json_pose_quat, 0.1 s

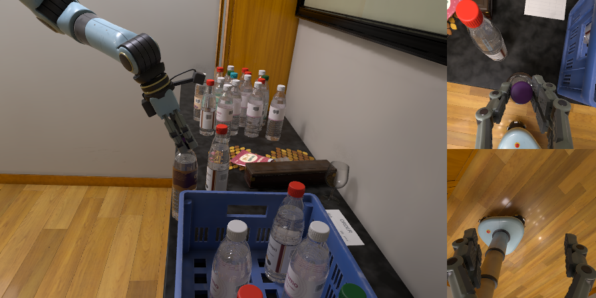R 516 -241 1099, 0 0 -100, 0 -100 0, 104. L 400 586 1036, 29 35 -89, 80 -60 2, 29. Camera 899 75 1382, -54 71 -44, 77 64 9
{"right": {"position": [0.516, -0.241, 1.099], "rotation": [0.000, 1.000, 0.000, 0.000], "gripper": 0.104}, "left": {"position": [0.400, 0.586, 1.036], "rotation": [0.094, -0.869, -0.436, -0.215], "gripper": 0.029}}

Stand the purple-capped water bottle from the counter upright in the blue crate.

{"right": {"position": [0.515, -0.241, 1.099]}, "left": {"position": [0.400, 0.586, 1.054], "rotation": [0.094, -0.870, -0.435, -0.213], "gripper": 0.001}}
